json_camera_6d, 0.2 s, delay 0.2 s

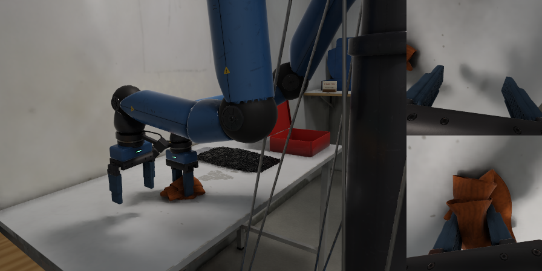R -59 163 956, 5 98 21, -67 -12 73, 39. L -174 136 792, -1 96 28, -59 22 -78, 94. Base. Camera 384, -5 -97 -22
{"right": {"position": [-0.059, 0.163, 0.956], "rotation": [-0.739, 0.180, -0.650, -0.672, -0.118, 0.731], "gripper": 0.039}, "left": {"position": [-0.174, 0.136, 0.792], "rotation": [0.808, 0.169, -0.564, -0.589, 0.219, -0.778], "gripper": 0.094}, "base": [0.000, 0.000, 0.000]}

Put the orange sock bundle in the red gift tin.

{"right": {"position": [-0.058, 0.168, 0.958], "rotation": [-0.739, 0.181, -0.649, -0.672, -0.127, 0.729], "gripper": 0.020}, "left": {"position": [-0.174, 0.137, 0.793], "rotation": [0.808, 0.168, -0.565, -0.589, 0.219, -0.778], "gripper": 0.094}, "base": [0.000, 0.000, 0.000]}
